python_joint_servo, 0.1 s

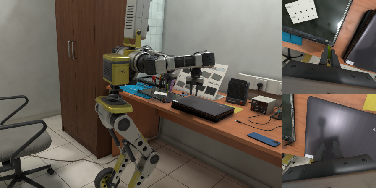R joints 102 37 -111 100 -84 72 23, 459 -143 856, 4 4 -100, 62 -79 0, 26. L joints 90 23 -94 109 -91 88 -76, 371 40 862, -1 3 -100, 31 -95 -3, 10. Torso joints 337. Base. Camera -671 -1324 1320, 49 82 -29, 86 -50 4
right.servo_j([1.777, 0.639, -1.929, 1.745, -1.462, 1.261, 0.401])
right.gripper.move(0.026)
left.servo_j([1.572, 0.399, -1.638, 1.896, -1.585, 1.534, -1.329])
left.gripper.move(0.010)
torso.move(0.337)
base.move(0.000, 0.000, 0.000)

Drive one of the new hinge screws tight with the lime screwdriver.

left.servo_j([1.563, 0.402, -1.628, 1.895, -1.586, 1.540, -0.804])
left.gripper.move(0.000)
